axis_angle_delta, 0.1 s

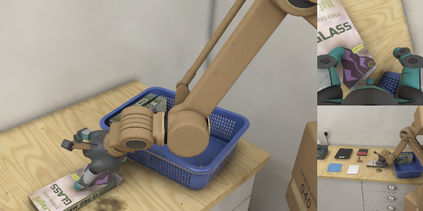R 710 -54 60, 57 -36 -74, -25 -93 25, 110, tips 0 -68 120, 56 32 120, -56 32 120. Camera 518 582 625, 4 -85 -53, -100 -5 1

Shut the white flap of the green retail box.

position: 0.0 -0.3 -0.7; rotation: 0.75 -0.67 -0.01 2.6; gripper: 11.7; thumb: 0.0 -0.2 0.0; index: 0.4 0.2 -0.1; middle: -0.4 0.2 -0.1
